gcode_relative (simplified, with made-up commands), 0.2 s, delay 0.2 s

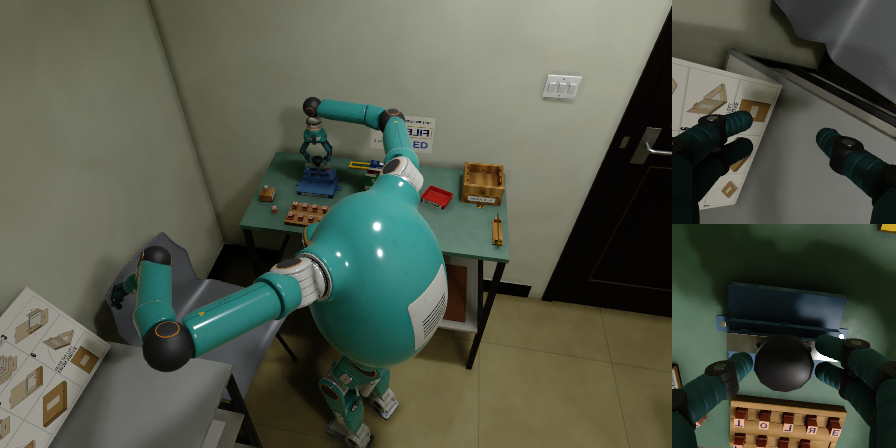R 521 -415 130, 0 0 -100, -82 -57 0, 47, tips 0 -33 145, 12 31 146, -12 32 146. L 445 469 223, 48 29 -83, -57 -62 -54, 48, tips 0 33 145, 12 -32 147, -12 -32 147. Base. Camera -491 703 1257, 46 -54 -70, -79 -61 -4

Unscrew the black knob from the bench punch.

T1 G91 G1 X0.0 Y0.0 Z0.0 A0.0 B0.0 C1.3 S35.8
T1 M100 (thumb) 0.0 2.0 0.0
T1 M100 (index) 0.0 -1.5 0.0
T1 M100 (middle) 0.0 -1.5 0.0
T2 G91 G1 X0.0 Y0.0 Z0.0 A0.0 B0.0 C0.0 S48.5
